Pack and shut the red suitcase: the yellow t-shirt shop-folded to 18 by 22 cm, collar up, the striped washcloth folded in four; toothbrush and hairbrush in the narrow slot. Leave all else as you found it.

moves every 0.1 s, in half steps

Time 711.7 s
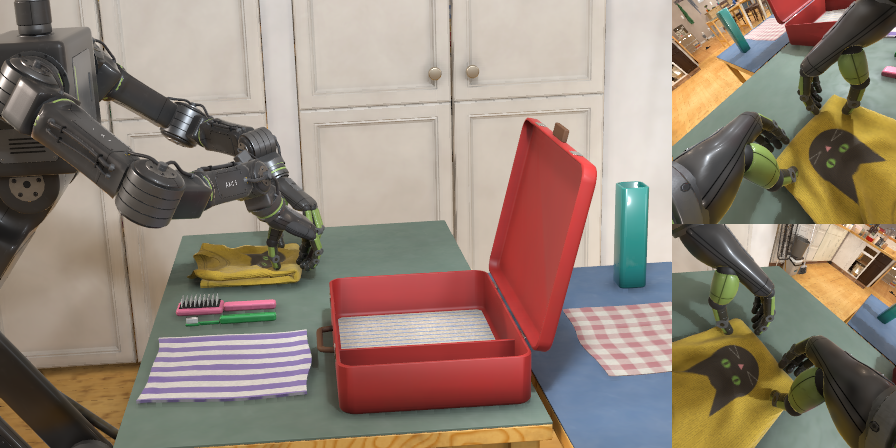C517 R467669736485597518588505548036t515521624i521572626m504572625r487573622l472575609e421608646 L466669764487597480407495537036t515479624i521428626m504428625r488427621l472425609e402617843

R498514500 L498514500
R498514498 L498514500
R498508500
R498502500
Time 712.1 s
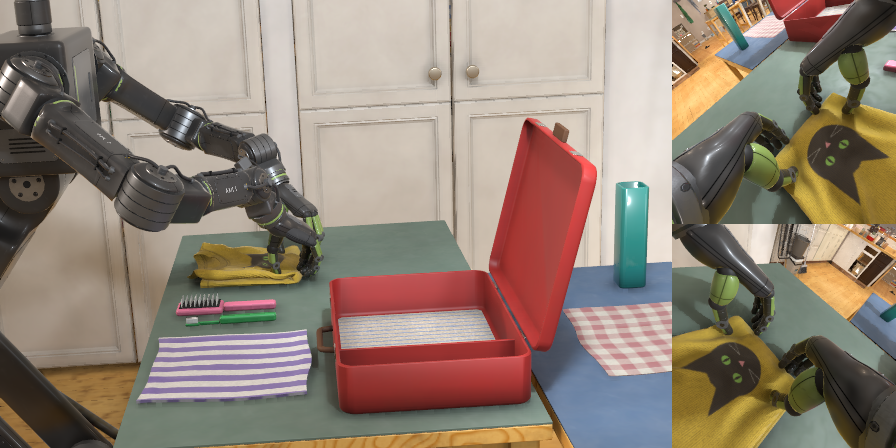C517 R466672736485597518588505548036t515521624i521572626m504572625r487573622l472575609e420610647 L466672764487597480407495537036t515479624i521428626m504428625r488427621l472425609e401619842

L498498500
hold
R498500500
R498502500 L498500500
L498502500
Rt500500501
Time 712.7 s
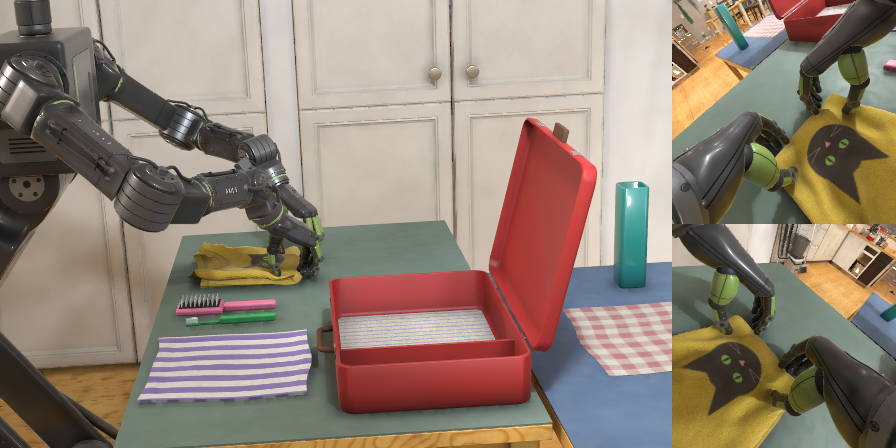C517 R467672736485597518588505548036t515521624i521572626m504572625r487573622l472575609e420610647 L466672764487597480407495537036t515479624i521428626m504428625r488427621l472425609e401619842

hold
hold
R498500500
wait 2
R498502500t500500499 L500500500
L500502500
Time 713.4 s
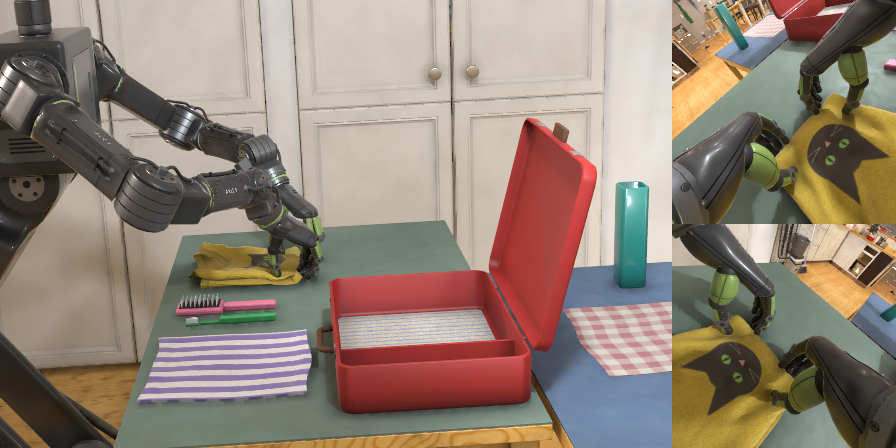C517 R467673736485597518588505548035t515522625i521572626m504572625r487573622l472575609e420610647 L466672764487597480407495537036t515479624i521428626m504428625r488427621l472425609e401619842

R498502500 L498502500
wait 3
R498502502
R498504502t499500500
R498504500
Ri500501499
hold
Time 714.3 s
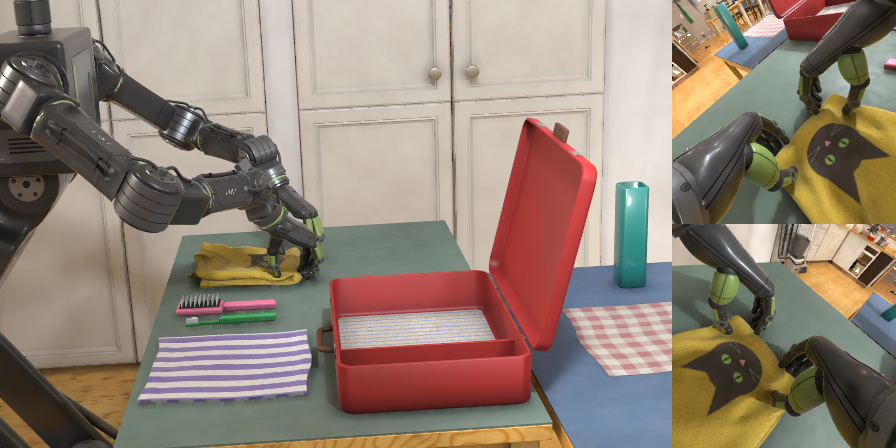C517 R467673736485597518588505548036t515521624i521572625m504572625r487573622l472575609e420610647 L466673764487597480407495537036t515479624i521428626m504428625r488427621l472425609e401619842

Rt499500501i500501500
Rt500501500r500495500l500495500
Rt500505499i500498500m500499500
Rt501514497i500493499m500496499r500495500l500495500 Lt500495500i500506500m500505500r500505500l500506500
R496504499500500498500t502526493i500486497m500493498 L496500501500500498500
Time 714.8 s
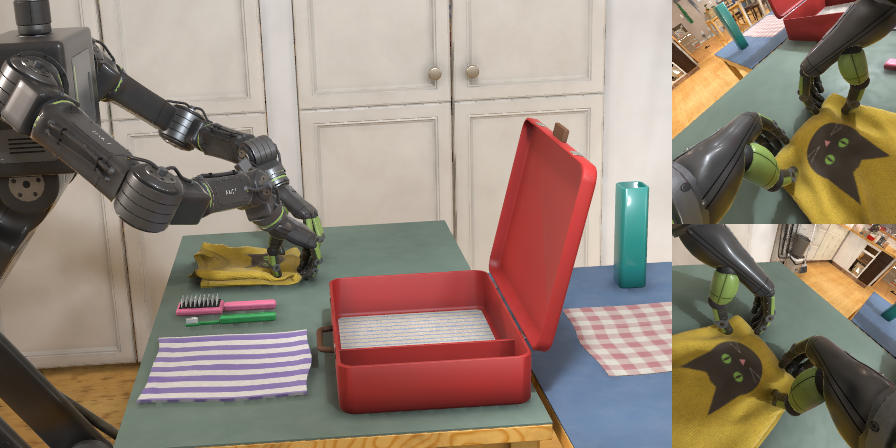C517 R466673736485597518588505548032t516524624i521571625m504571625r487568622l472570609e420610647 L466673764487597480407495537034t515478624i521429626m504428625r488428621l472426609e401619842

R494502499501500496500t503535487i499482495m500490497 L494500501i500506500m500505500l500506500
R492502498501500496500t502529488i499484495m500491497r500497500l501497500 L494500501499500496500t500495500i500506500m500505500r500505500l500505500
R493502497i499487496m500491498r500495500l501495500 L494500501i500506500m500505500l500505500
R493502497500500498500t501516493i500486496r500495500 L492502500501500496500t500495500i500507500m500505500r500504500l500505500
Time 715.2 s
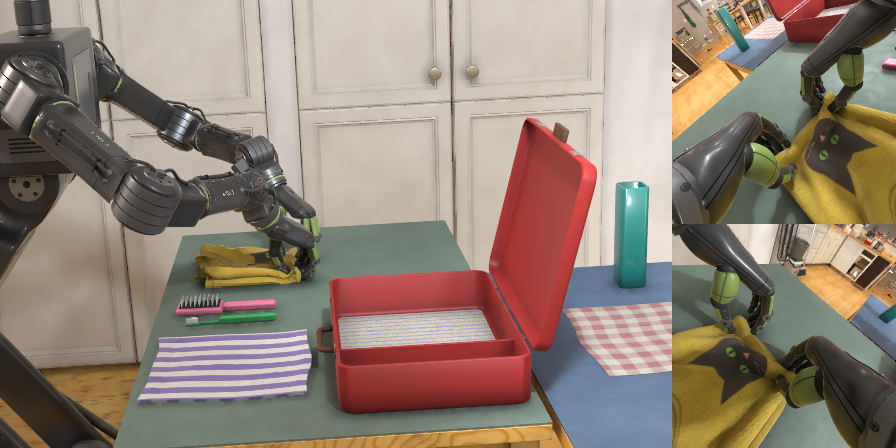C517 R466673736487598518588503548003t517545618i520563623m504564623r487565622l473567609e419611646 L465672764489597480407497537024t515474625i521436626m504435625r488434621l472434609e400619843

R493502497501500496500t501516492i500484495m500492498r500495500l500496500 L492502500501498496500t500495500i500507500m500505500r500505500l500505500
R493502497t501518491i500483494m501492498r500496500l500496500 L491502502501498496500t500494500i500508499m500505500l500505500
R493502497500502498500t501518491m501491498r500496500 L493504503501500496500t500494500i500509499m500505500r500505500l500505500
R493502497499502496500t501519491i499482494l500497500 L494504501501500496500t499494500i500509499m500506500r500505500l500505500
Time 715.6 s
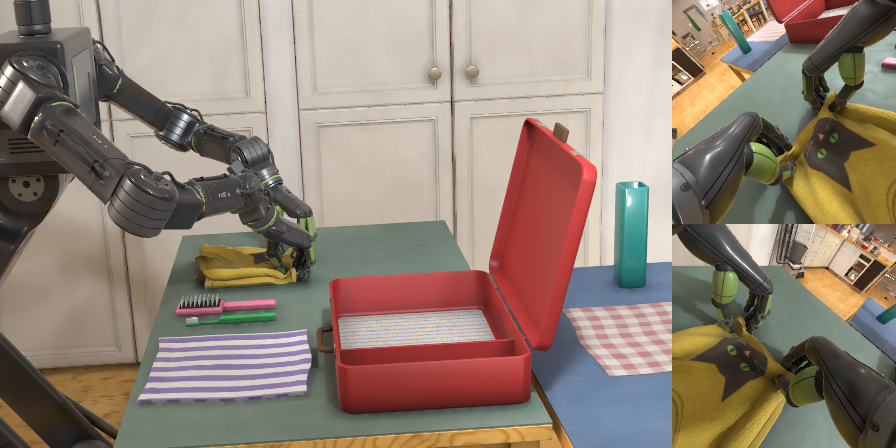C517 R465673735489598519588500548002t518546619i521563624m504562624r487561622l473562609e418612645 L464672764492598481407499537015t516470625i521442626m504440626r488439621l472439609e398620844

R493502497t501519490m500491497r500497500 L492504500t499493499i500507499m500506499r500505500l501505500
R493504497500500498500t501520490i499480494m500490497l500498500 L491504502500500498500t499492499i500508498m500506499r500505500l501505500
R493504497500500498500i500480493r500497499l500498500 L491506502501500496500t500497499i500508498m500507499r500505500l500505500
R493504497499500496500t501521489m501490496 L491506502i499504499r500505500l500505500
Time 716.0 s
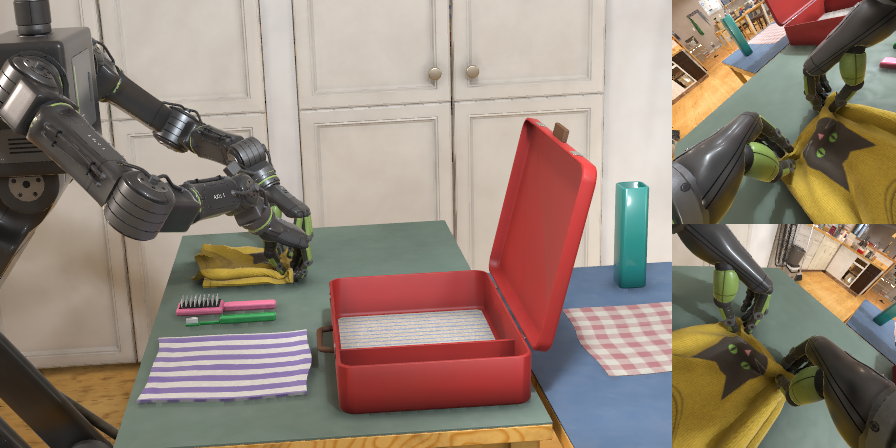C517 R464673735492598519588498548001t518546619i520563625m504561625r487559622l473560609e416612644 L463672764494598481407502537008t515468625i522446626m504444626r488445622l473445609e397620844

R493504495t501522488i500479492m501489496r500497499l500498500 L491506502500500498500m500507499r500505500l500505500
Rt501522488l500498500 Lm501508499r500505500
Lt500485496i499509497m501505497r500505500
Rt500523488i497478492r500498500 Lt502471489i498517493m501508495
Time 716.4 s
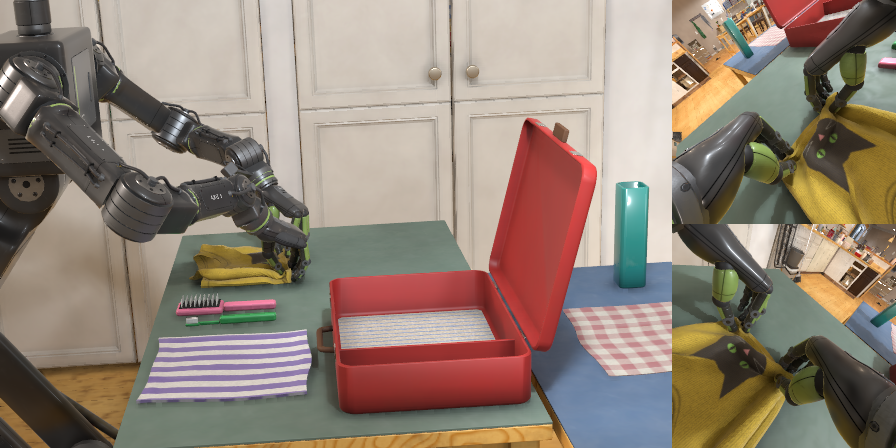C517 R463673735494598519588496548000t520546620i523562626m505560625r487556621l472557609e416613644 L463672764496598480407503537005t516469625i521449626m504448627r487451622l472451609e396621844

Rm500489495l500499500 Lt504459481i498523489m501511493
Ri497478491r500498500 Lt504460480
Rt501524487i498477491m500488495r500497500l500499500 Li494522489m501511494
R496498497500502500500l500499500 L495498503500498498500i496524488m501512494
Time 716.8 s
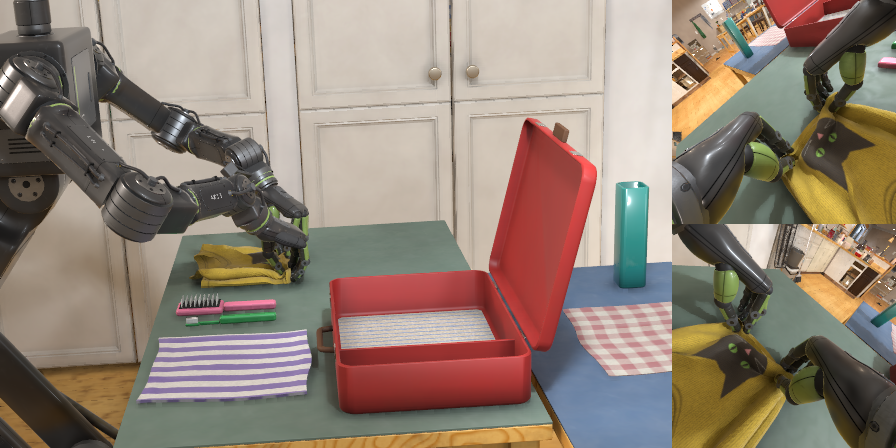C517 R463673735494598519588496548000t518546620i520562626m504559625r487555622l472556609e416613644 L462672764496598480407503537000t516464624i521448626m504449626r487453622l472451609e396621844

R496490497500502498500 L495490503
R496484497499502496500l500499500e503490494 L495484503501500496500
R496480497t502525486i501476490e505488495 L495480503501500496500
R496476497499500496500m501489495l500499500 L496480501501500496500
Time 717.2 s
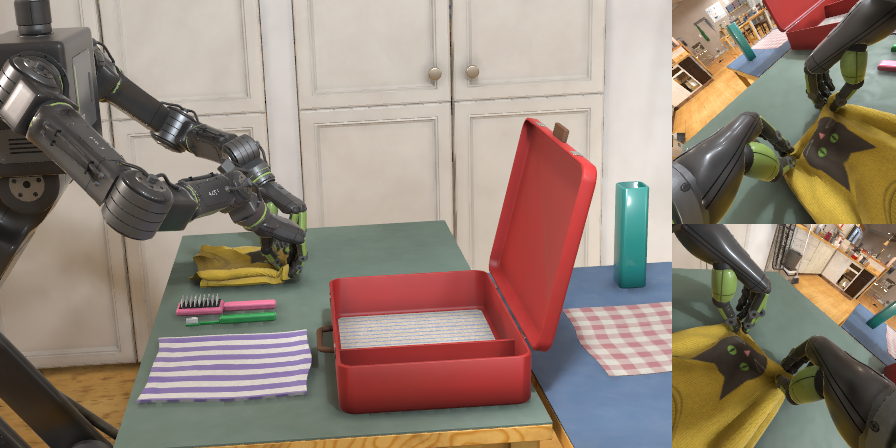C517 R463670735496598519588495547000t519546621i522562626m504559625r487553622l472555609e416612643 L462670765498598481407505536000t517464624i522448626m509448626r487453622l472451609e395620846

R496476497m501488495 L498478500501500496500
R498476500501500496500t498526486i491479491r501499500 L498478500501500496500
R498478500i489480492l500499500 L496480499
R496486499500500498500m500489495r500499500 L496486499500498498500
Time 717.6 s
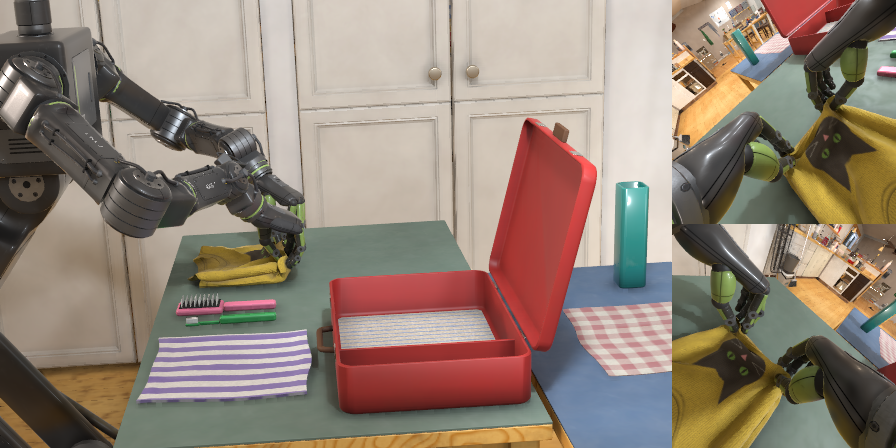C517 R463666735498598519588492547000t518546621i523562626m505556625r488552622l472554609e416610642 L462666765500598481407507536000t517464624i522448626m509448626r487453622l472451609e395619846

Rt501525486i497476490
R498498500i498475490r500499500
Rt502526485
hold
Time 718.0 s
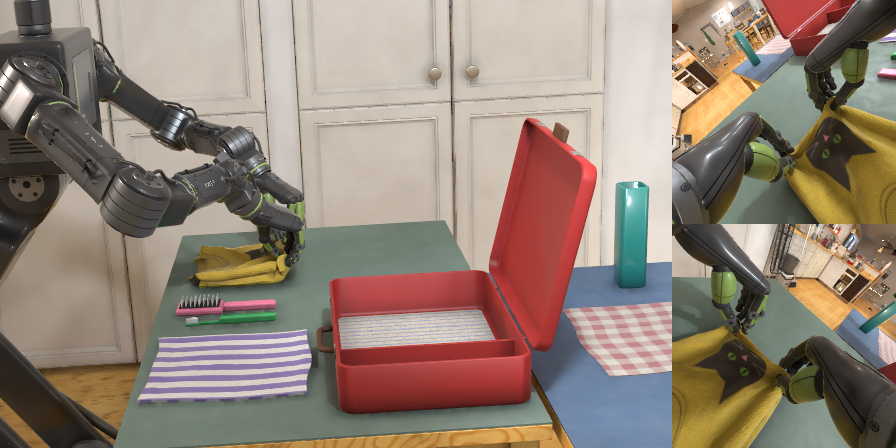C517 R462665735499598519588492547000t518546621i522562626m504556625r487552622l472554609e416610641 L461665765501598481407508535000t517464624i522448626m509448626r487453622l472451609e395620846

R496488499l500499500 L496488501
R494474499500500498500m501489495 L494474501500500498500e504486509
R492466498501500496500 L492466500501500496500
R492466500501500496500r500499500 L492466498501500496500
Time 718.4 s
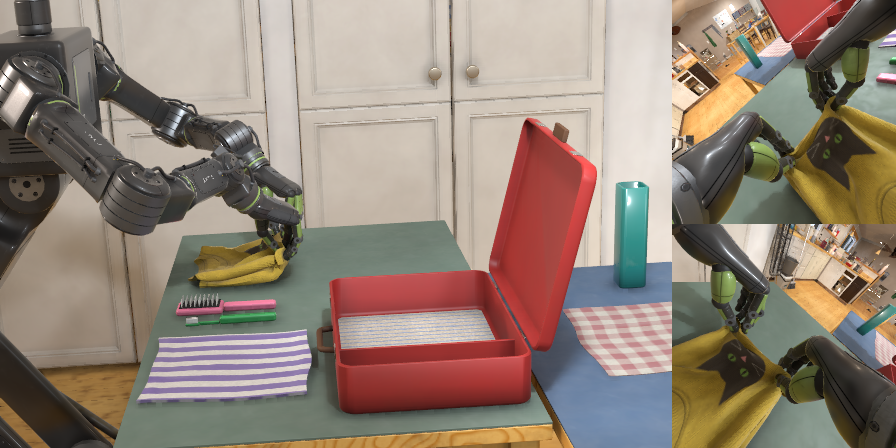C517 R462661734500598519588491547000t519546621i523561627m504556625r488551622l472553609e416609640 L461661765502598481407509535000t517464624i522448626m509448626r487453622l472451609e396617848

R492466500499502496500 L492468498501500496500
R492466498499502496500 L492466500501500496500
R492466498501500496500 L492466500499500496500
R492468498 L492466500
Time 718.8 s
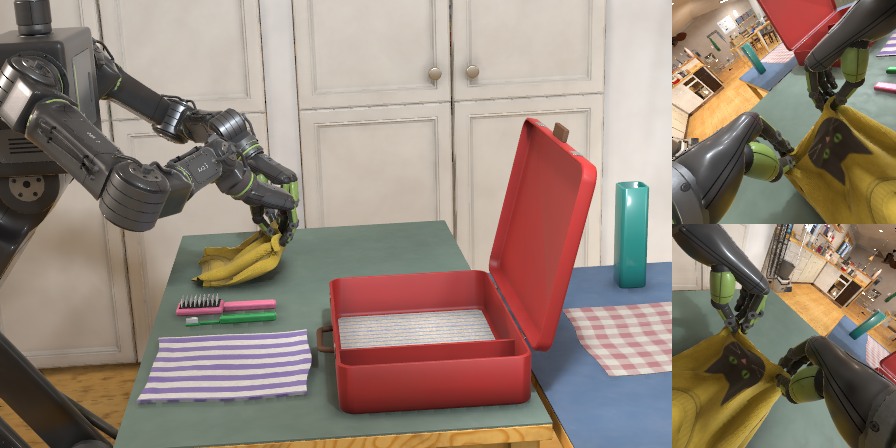C517 R460654734503598519588488546000t519546621i523561627m504556625r488550622l472553609e416607639 L459654765505598481407512535000t517464624i522448626m509448626r487453622l472451609e396616849

R492466498501500496500 L492466498501500496500
R492464498 L492464498
R492464498499500496500 L492464500501500496500
R492466500 L492464500501500496500
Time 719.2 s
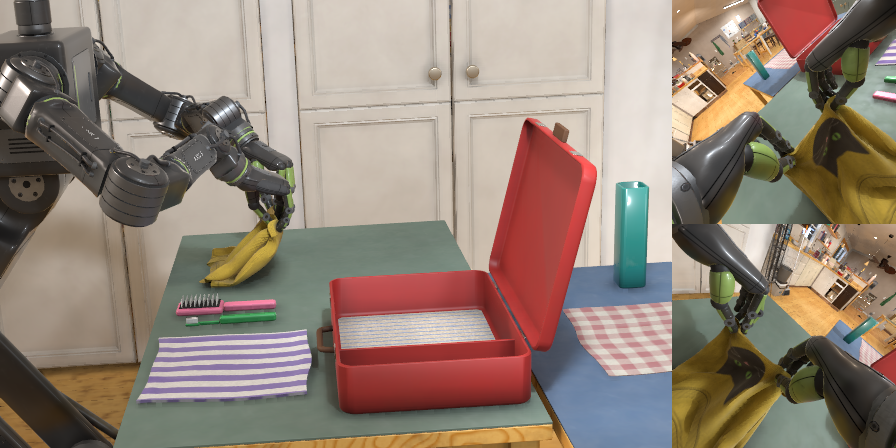C517 R459647734506598519587485546000t519546621i523561627m504556625r488550622l472553609e416605638 L458647765508598481407514535000t517464624i522448626m509448626r487453622l472451609e397614850

R492464500501500496500 L492464498501500496500
R492464498501500496500e507482495 L492464500501500496500
R492464498501500496500e507480495 L492464500501500496500
R492464498501500496500 L492464498
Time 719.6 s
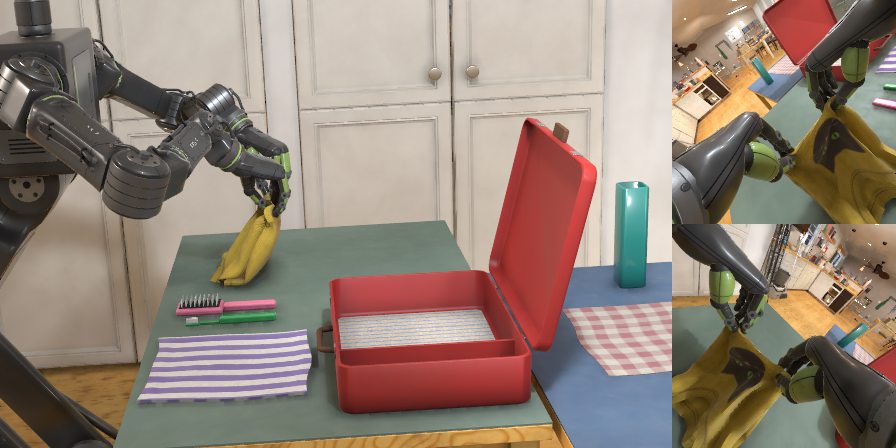C517 R458639734509598520587483546000t519546621i523561627m504556625r488550622l472553609e418602637 L457639764511598482408517535000t517464624i522448626m509448626r487453622l472451609e398612851

R492464498 L492464498501500496500
R490466500498500498500 L492466498499500496500
R490464500499500496500 L492464500499500496500
R492462500501500496500 L492462500501500496500
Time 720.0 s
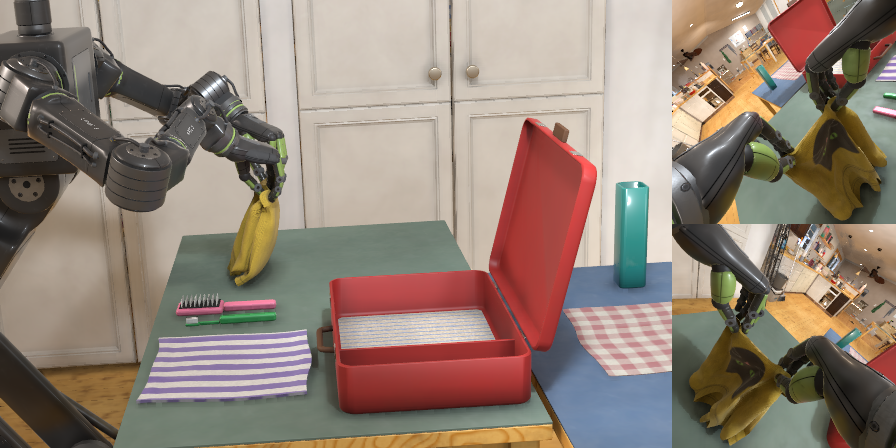C517 R457632734511597520587481546000t519546621i523562627m504556625r488550622l472553609e419599637 L456632764514597481408520535000t517464624i522448626m509448626r487453622l472451609e399610851

R498462500501502496500 L496462501501500496500
R502462500501502496500 L502462500501500496500e514482501
R504460501501500496500 L504462501501500496500e516478499
R504460499499500494500 L504460499501500496500
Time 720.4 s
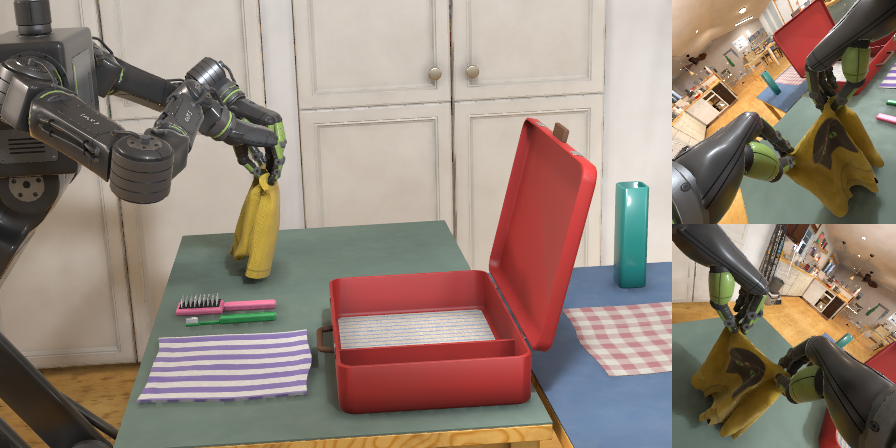C517 R457624734514597520586478545000t519546621i523562627m504556625r488550622l472553609e420596638 L456624764517597482409522535000t517464624i522448626m509448626r487453622l472451609e402606851

R504462499499500494500 L504460499501500496500
R504460499501500496500 L504460501501498494500
R504460501501500496500 L504460501499498494500
R504460501501500496500 L504460501499500496500
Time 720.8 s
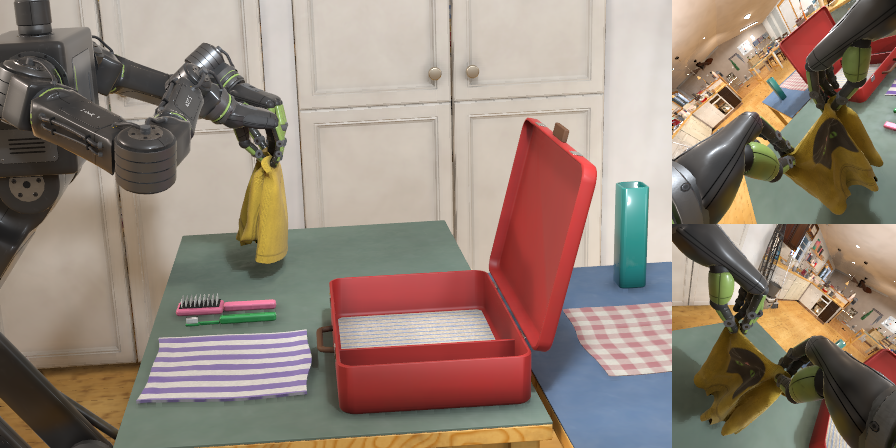C517 R459617734518596520586475545000t519546621i524562627m504556625r488550622l472553609e422592638 L458616764520596483409525534000t517464624i522448626m509448626r487453622l472451609e405603850

R506460499501500496500 L504460501501500496500
R506460499499500494500e508472500 L506460501501500496500
R504460499e509474504 L506460499501500494500
R504462501501502496500e508480502 L504460501
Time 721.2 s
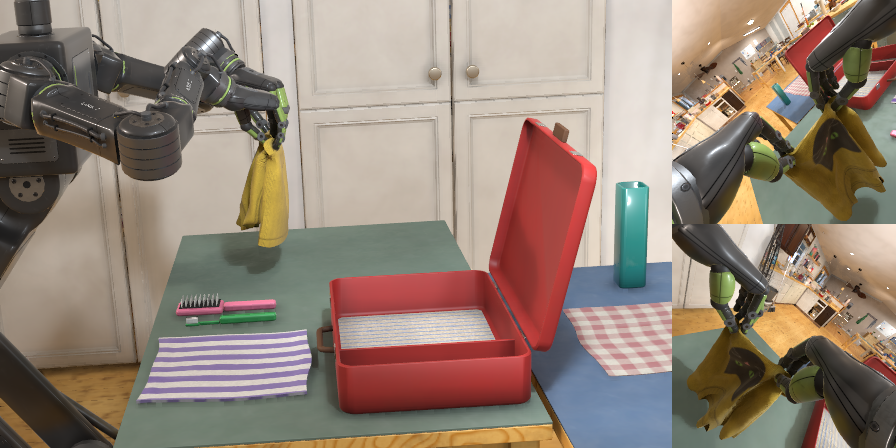C517 R461607734521596520585472545000t519546621i524562627m504556626r488550622l472553609e424587639 L460607765524596483410528534000t517463624i522448626m509448626r487453622l472451609e408599849

R502474500e505490505 L500472500500500498500
R500488500500500498500
hold
L498500500
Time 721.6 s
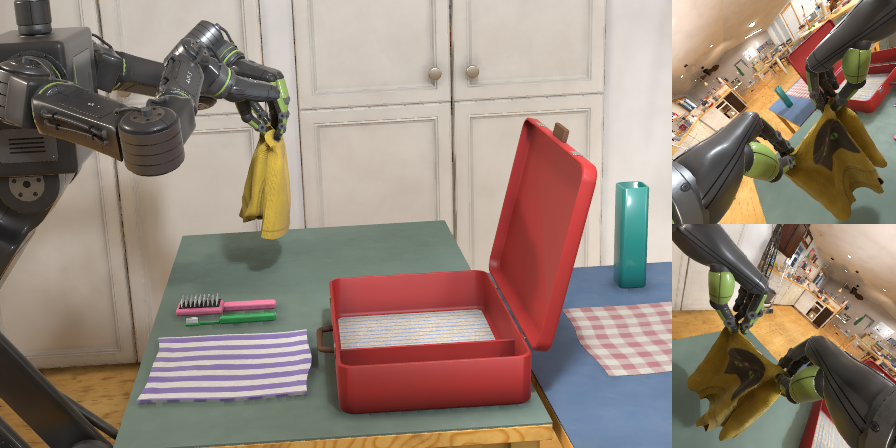C517 R461604735523595520584470545000t519546621i524562627m504556626r488550622l472553609e425586639 L460604765524595483411529534000t517463624i522448626m509448626r487453622l472451609e410597849

hold
hold
hold
hold
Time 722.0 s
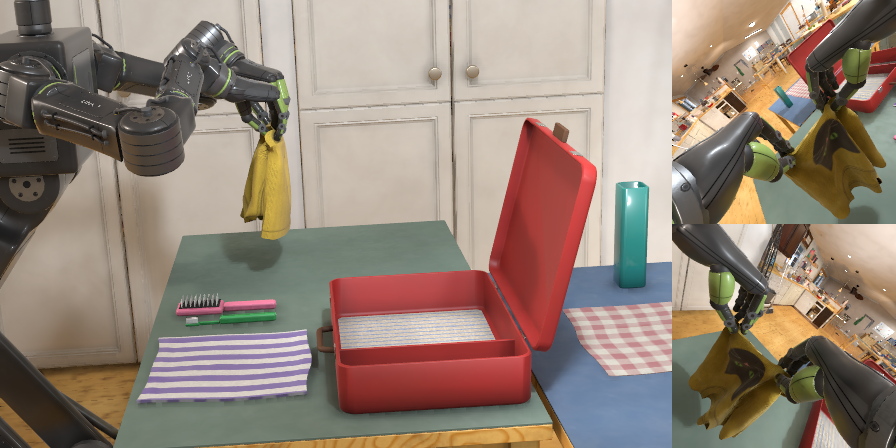C517 R461604735523595520584470545000t519546621i524562627m504556626r488550622l472553609e425586639 L460604765524595483411529534000t517463624i522448626m509448626r487453622l472451609e410597849

hold
hold
hold
hold
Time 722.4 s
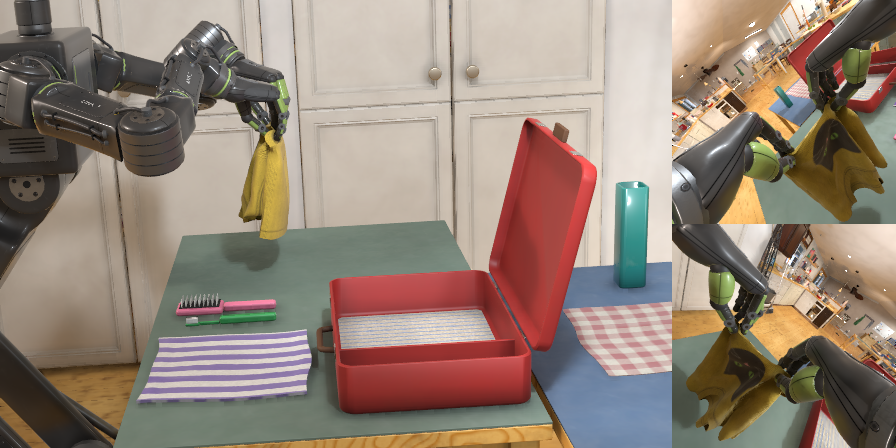C517 R461604735523595520584470545000t519546621i524562627m504556626r488550622l472553609e425586639 L460604764524595483411529534000t517463624i522448626m509448626r487453622l472451609e410598849

hold
hold
hold
hold
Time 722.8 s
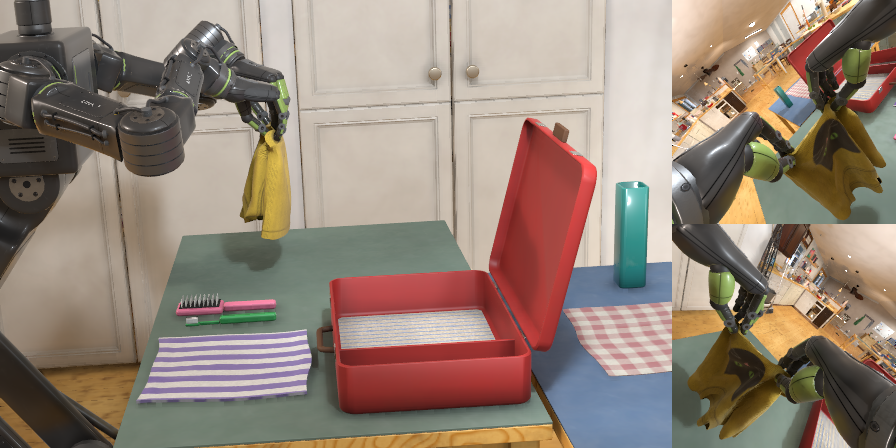C517 R461604735523595520584470545000t519546621i524562627m504556626r488550622l472553609e425586639 L460604764524595483411529534000t517463624i522448626m509448626r487453622l472451609e410598849

hold
hold
hold
hold
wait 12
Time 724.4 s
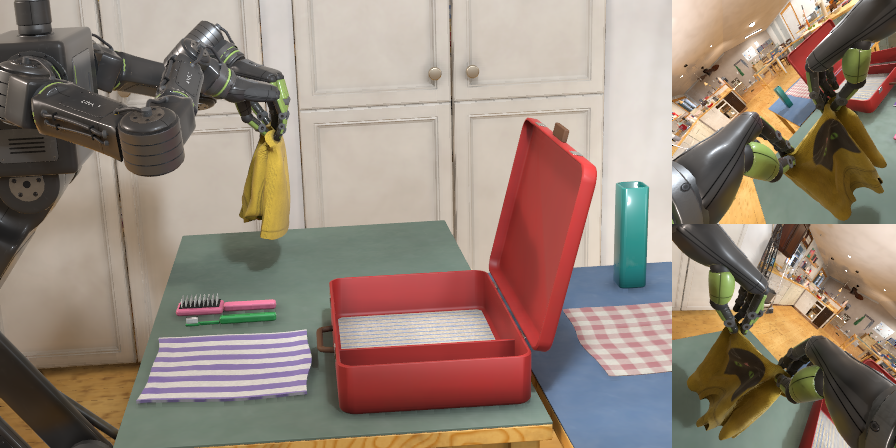C517 R461604735523595521584470545000t519546621i524562627m504556626r488550622l472553609e425586639 L460604764524595483411529534000t517463624i522448626m509448626r487453622l472451609e410598849

B500495500
B501487500
B502478500
B502470500
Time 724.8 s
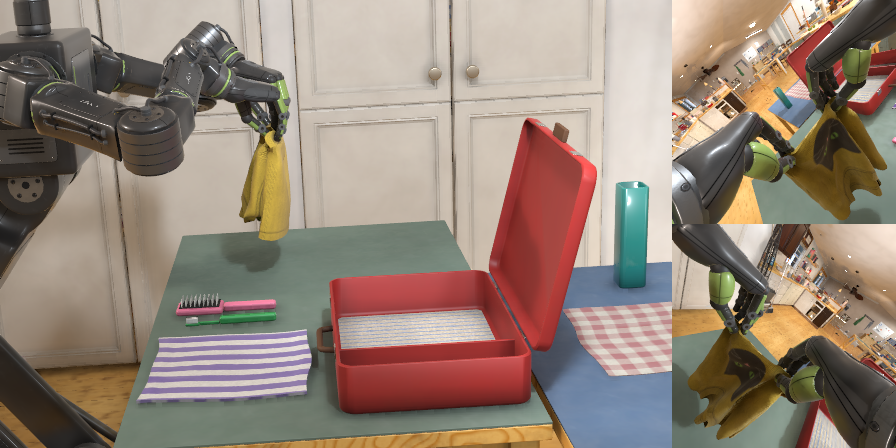C517 R462604731523595520584470545000t519546621i524562627m504556626r488550622l472553609e425586634 L461604761525595482411529534000t517463624i522448626m509448626r487453622l472451609e410598844

B502462501
L497496495500500498500 B503455501
B503449501
L498498500 B504445501
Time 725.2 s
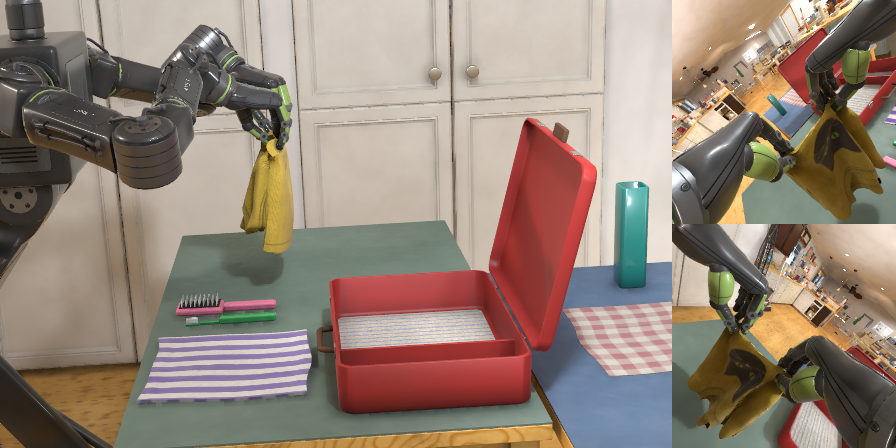C517 R464604714523595520584470545000t519546621i524562627m504556626r488550622l472553609e428586615 L463604744525595483411530534000t517463624i522448626m509448626r487453622l472451609e412598825

B504440501
B504437500
B504436500
B504436501
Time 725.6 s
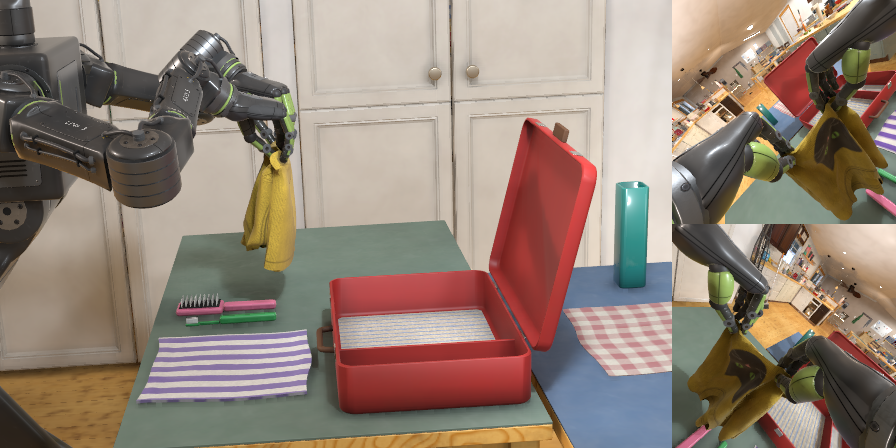C517 R468604684523595521584470545000t519546621i524562627m504556626r488550622l472553609e432586589 L467604714525595483411530534000t517463624i522448626m509448626r487453622l472451609e415598798

L498498502 B504436501
B504438501
B504441501
B504445501
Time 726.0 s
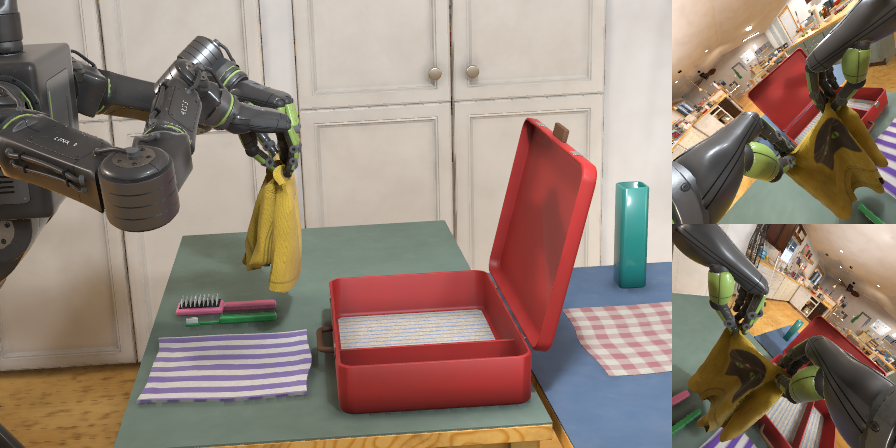C517 R471604657523595521584470545000t519546621i524562627m504556626r488550622l472553609e435586562 L470604687525595483411530534000t517463624i522448626m509448626r487453622l472451609e418598772

B503451501
B503457501
B502464500
B502472500
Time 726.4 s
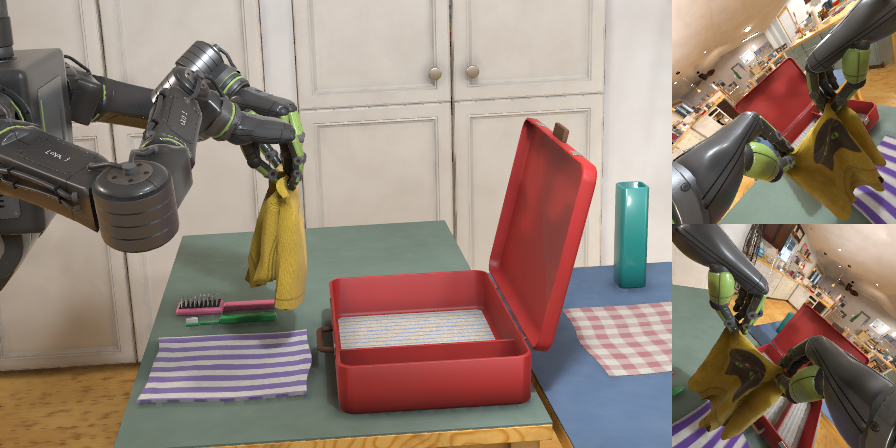C517 R474604638522595521584470545000t519546621i524562627m504556626r488550622l472553609e438586543 L473604668525595483411530533000t517463624i522448626m509448626r487453622l472451609e421598753

B501480500
B501489500
hold
hold
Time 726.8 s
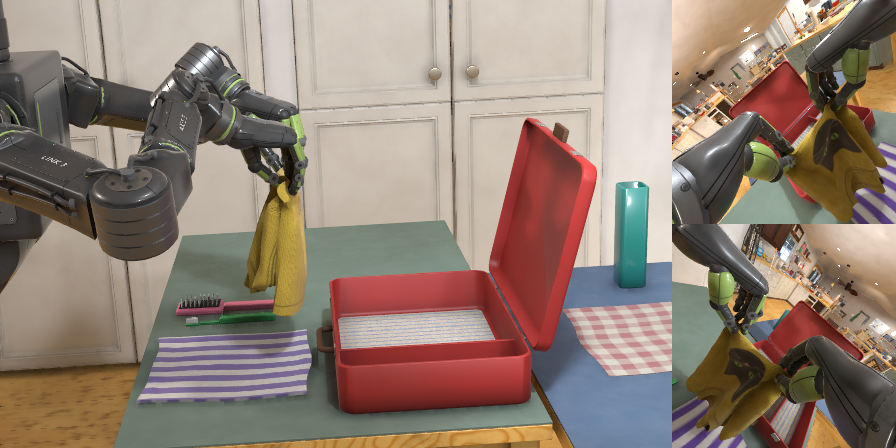C517 R475604632523595521584470545000t519546621i524562627m504556626r488550622l472553609e439586538 L473604662525595483411530533000t517463624i522448626m509448626r487453622l472451609e421598747

Ri496475489 B500500500
hold
hold
hold
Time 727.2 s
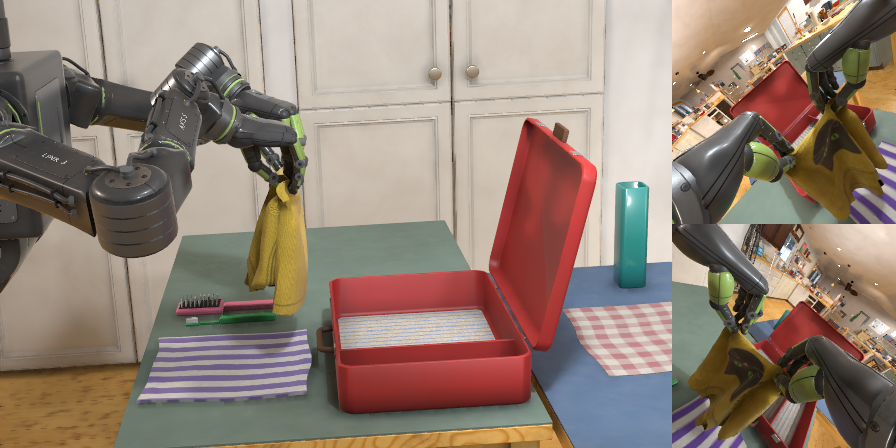C517 R475604633523595521584470545000t520546621i526561627m504555625r488550622l472553609e439586537 L473604663525595483411530533000t517463624i522448626m509448626r487453622l472451609e422598747

hold
hold
Ri493476490
hold
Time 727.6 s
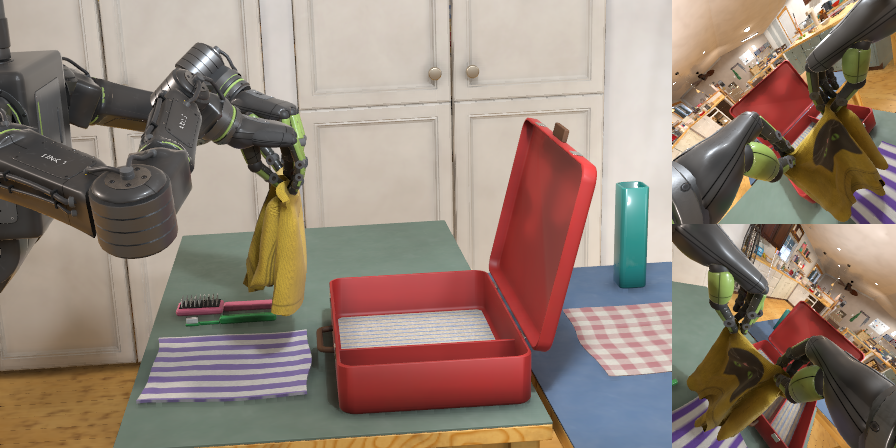C517 R475604633523595521584470545000t521546621i528561627m504555625r488550622l472553609e439586537 L473604663525595483411530533000t517463624i522448626m509448626r487453622l472451609e422598747

hold
Rt500526485i488479491m500490495l500499500
hold
Rr500499500
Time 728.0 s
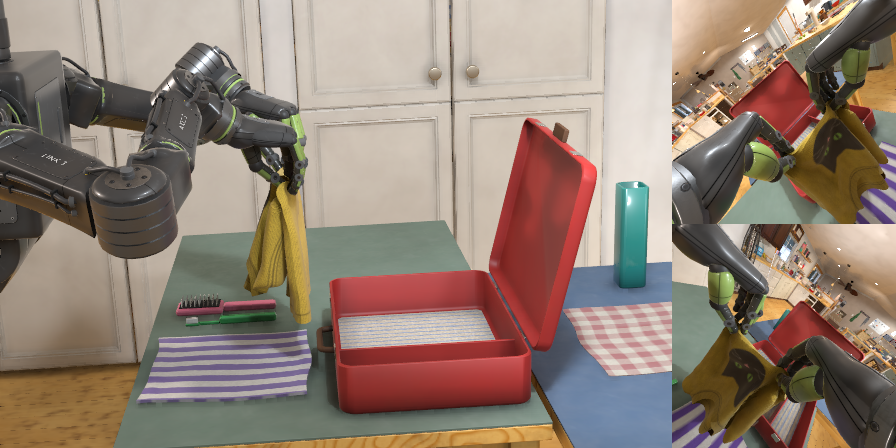C517 R475604633523595521584470545000t517548620i521562627m503554625r488550622l472552609e439586537 L473604663525595483411530533000t517463624i522448626m509448626r487453622l472451609e422598747

Ri499473489
hold
hold
hold
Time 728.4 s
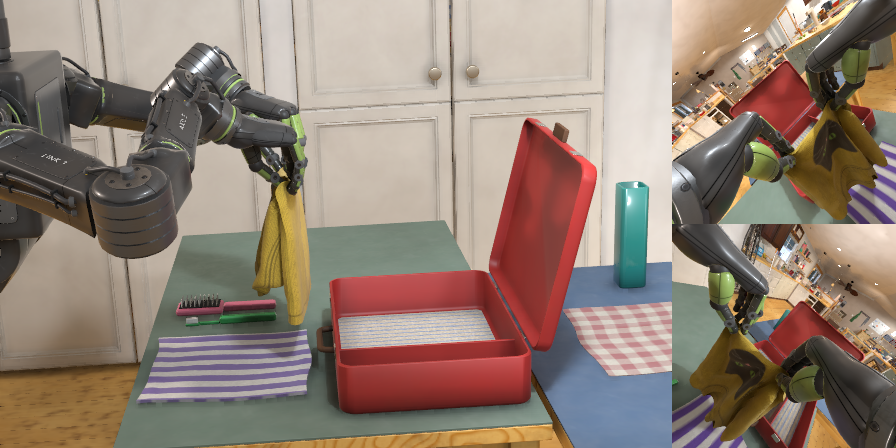C517 R475604633523595521584470545000t517548621i518563627m503553625r488549622l472552609e439586537 L473604663525595483411530533000t517463624i522448626m509448626r487453622l472451609e422598747

hold
hold
hold
hold
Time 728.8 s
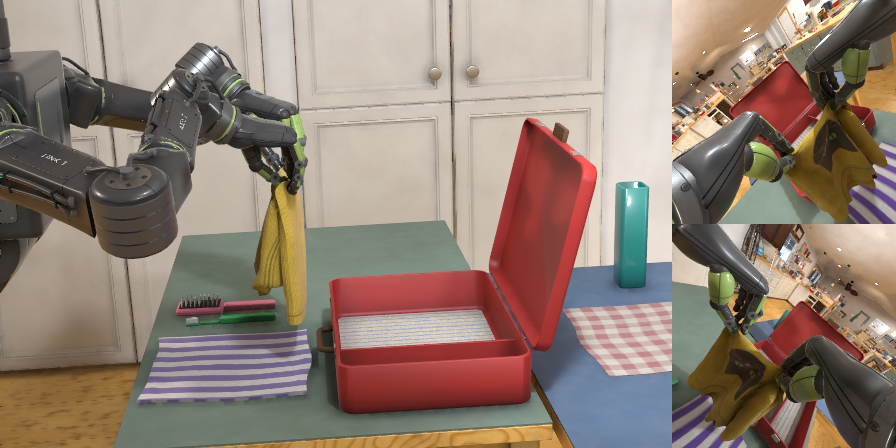C517 R475604633523595521584470545000t517548621i518563627m503553625r488549622l472552609e439586537 L473604663525595483411530533000t517463624i522448626m509448626r487453622l472451609e422598747

hold
hold
hold
hold
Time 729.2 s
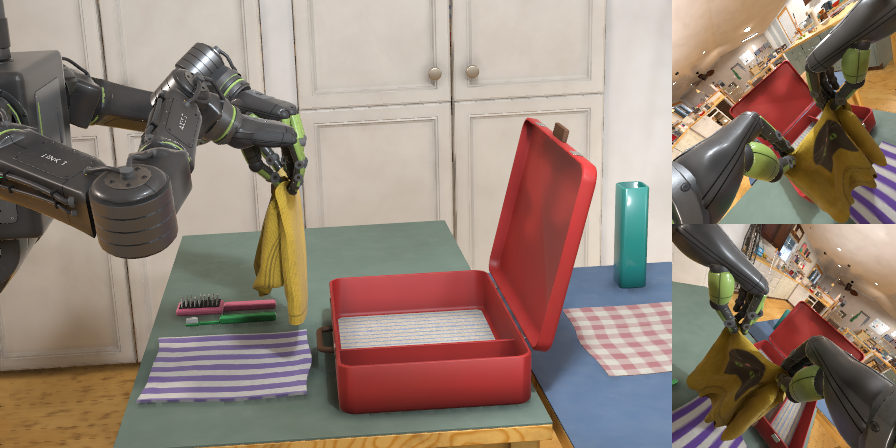C517 R475604633523595521584470545000t517548621i518563627m503553625r488549622l472552609e439586537 L473604663525595483411530533000t517463624i522448626m509448626r487453622l472451609e422598747

hold
hold
hold
hold
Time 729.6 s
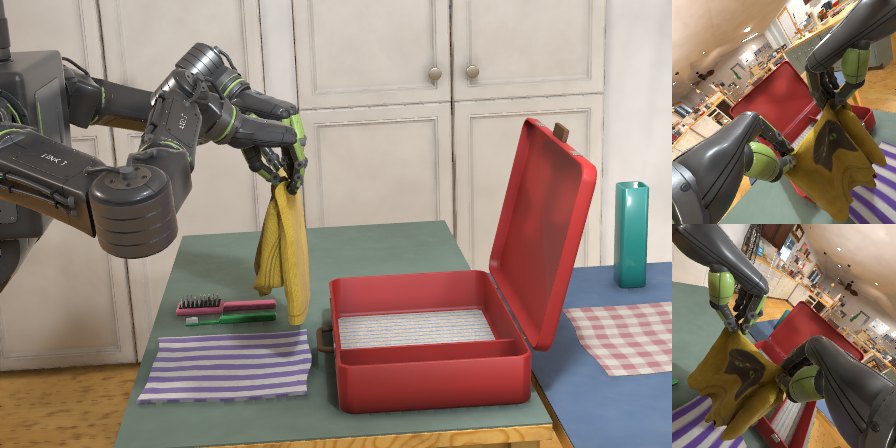C517 R475604633523595521584470545000t517548621i518563627m503553625r488549622l472552609e439586537 L473604663525595483411530533000t517463624i522448626m509448626r487453622l472451609e422598747

hold
hold
hold
hold
R508500500500502492500 L508500500500500492500
